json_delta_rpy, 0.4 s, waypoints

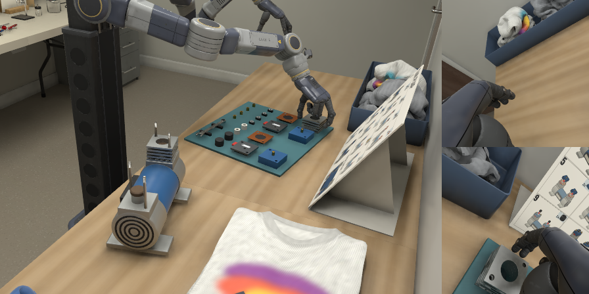R 641 74 842, 0 0 -100, 98 -21 0, 74, tips 15 2 124, 24 91 125, 6 91 125, -10 40 66, -21 39 60. L 374 448 974, 0 0 -100, -97 -26 0, 96, tips 15 12 123, 21 -106 124, 4 -106 125, -13 -107 122, -28 -104 102. Base. Camera 847 -1200 1425, -32 81 -49, 92 40 5

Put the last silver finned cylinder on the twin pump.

{"right": {"position": {"x": 0.3, "y": -0.3, "z": -3.5}, "rotation": {"roll": 0.0, "pitch": -0.1, "yaw": 0.0}, "grip": 0.78, "thumb": {"thumb_x": 0.1, "thumb_y": 0.1, "thumb_z": 0.0}, "index": {"index_x": 0.0, "index_y": -0.2, "index_z": 0.0}, "middle": {"middle_x": 0.0, "middle_y": 0.2, "middle_z": 0.0}, "ring": {"ring_x": -0.1, "ring_y": 0.9, "ring_z": -0.2}, "little": {"little_x": 0.2, "little_y": 0.1, "little_z": 0.0}}, "left": {"position": {"x": -0.1, "y": -0.5, "z": 0.2}, "rotation": {"roll": 0.1, "pitch": -0.1, "yaw": -0.5}}, "base": {"forward": 0.7, "left": -0.2, "turn_left": 0.0}}
